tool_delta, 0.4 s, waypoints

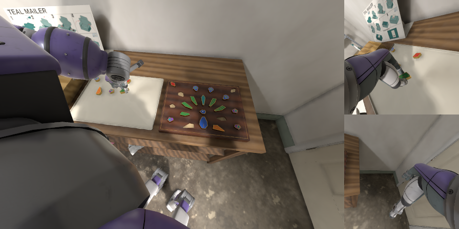R 478 176 -31, 0 100 0, 73 0 68, 96, tips 15 -12 123, 21 106 124, 4 106 125, -13 107 122. L -240 442 381, -1 100 1, 77 1 -64, 6, tips 15 -31 124, 16 -59 125, 7 -45 63, -10 -43 55. Base. Head 37 62. Camera 518, 0 88 47, 100 0 0

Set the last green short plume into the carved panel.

R500500500 L564650500499500530494t502482494i503517493m500500500r500500500 B500500500 E499500
